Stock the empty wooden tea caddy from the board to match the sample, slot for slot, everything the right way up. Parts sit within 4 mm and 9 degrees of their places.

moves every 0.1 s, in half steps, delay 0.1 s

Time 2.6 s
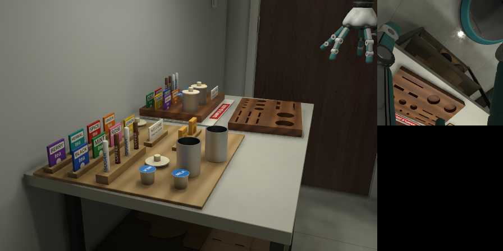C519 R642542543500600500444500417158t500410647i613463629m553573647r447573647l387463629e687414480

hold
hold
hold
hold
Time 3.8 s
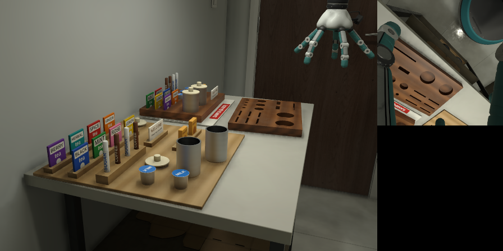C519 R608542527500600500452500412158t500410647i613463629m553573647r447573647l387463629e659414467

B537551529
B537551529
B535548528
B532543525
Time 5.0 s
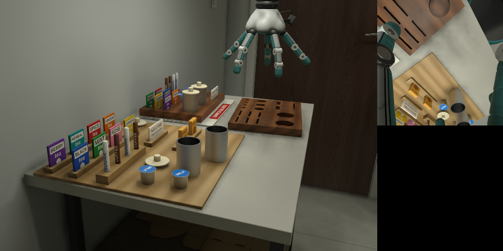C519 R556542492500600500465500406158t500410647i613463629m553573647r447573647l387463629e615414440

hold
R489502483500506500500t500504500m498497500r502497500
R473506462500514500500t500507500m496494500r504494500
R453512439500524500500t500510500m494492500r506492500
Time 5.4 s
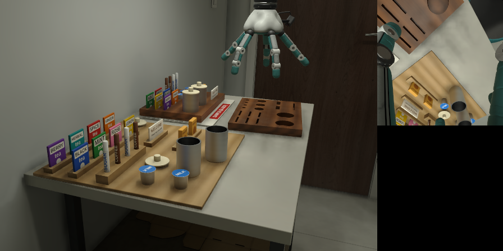C519 R553543488500600500460500408156t500414647i613463629m551570647r449570647l387463629e613414439

R440516424500534500500t500510500m494492500r506492500
R431520415500544500500t500509500m494492500r506492500
R429522409500552502500t500507500m494491500r506491500
R427524407500556502500t500505500m494491500r506491500
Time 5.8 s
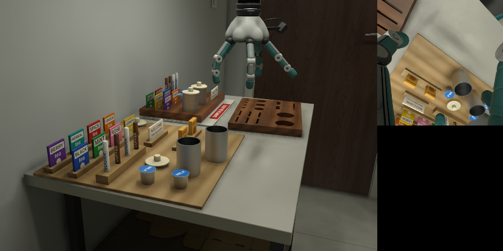C519 R538548470501600501433501426132t500425647i613463629m543560647r457560647l387463629e605416435

R427524407498558502500t500505500m494491500r506491500
R427528407498560502500t500506500m493491500r507491500
R429530409498558502500t500507500m493491500r507491500
R429532411498552502500t500508500m493491500r507491500
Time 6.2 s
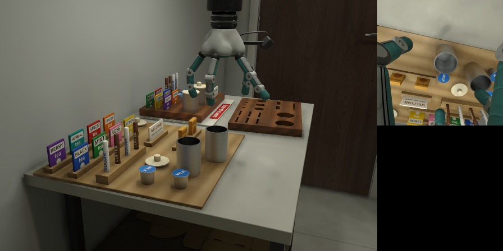C519 R521554449500600501408501461110t500432647i613463629m536549647r464549647l387463629e593422430

R431536415498546500500t500508500m493491500r507491500
R442540428500534500500t500508500m493491500r507491500
R456540445500524502500t500508500m494491500r506491500
R474536468498514502500t500508500m497496500r503496500
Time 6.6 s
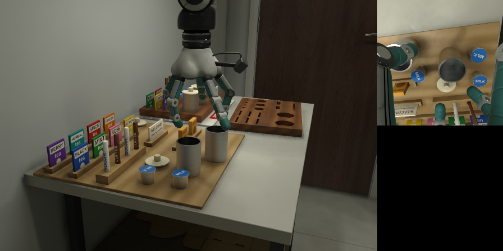C519 R508563433501600501401501488086t500442647i613463629m528539647r472539647l387463629e581430424

R489530487t500509500m497496500r503496500
R500516496t500510500
R502504500t500503499m498497499r502497499
R502498502500500502500t500510497i498501502m494492497r506492497l502501502
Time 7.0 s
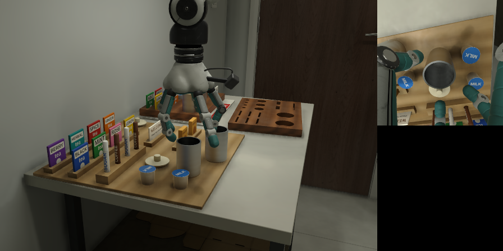C519 R506567431501600500401501490074t500452647i613463629m526535647r474535647l387463629e578433424

R502498502t500502500i500501500m500500499r500500499l500501500
Rt500502500m500499500r500499500
Rt500500501i501500499m503504501r497504501l499500499
hold
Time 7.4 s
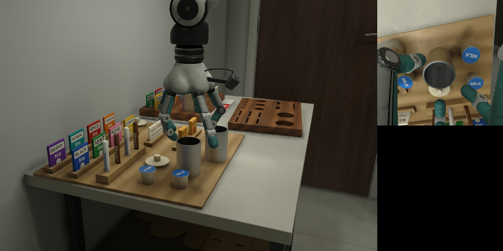C519 R506567431500600500401500490070t500456646i612464629m525534646r475534646l388464629e578433424

R504496502
R506496504
hold
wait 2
R500526500t500502500m499498500r501498500
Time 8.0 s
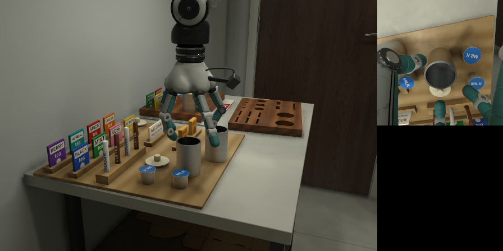C519 R507567431500600500401500490071t500456646i613464629m526535646r474535646l387464629e579432424

R500552500t500504500m497497500r503497500
R500546500
R500522500t500504500m498497500r502497500
R502506502t500504500m498497500r502497500
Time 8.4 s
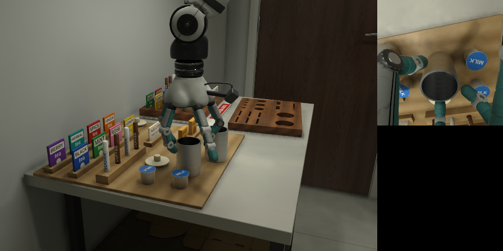C519 R506576431500600500401500490064t500460646i613464629m523533646r477533646l387464629e574437424

Rt500504500m498497500r502497500
Rt500504500m498497500r502497500
Rt500504500m498497500r502497500
Rt500504500m498497500r502497500
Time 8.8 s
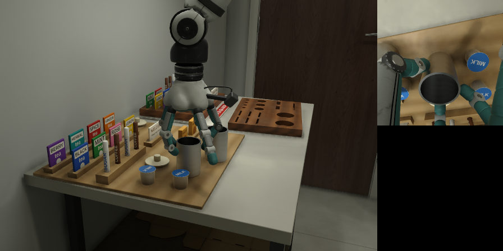C519 R506576431500600500401500490056t500465646i613464629m521529646r479529646l387464629e574437424

Rt500499500m498497500r502497500
Rm498497500r500501500
Rt500503499m499499499r501499499
Rt500509497i496501504m497496498r504495498l504501504
Rt500514495i494502505m494492496r506491496l506502505
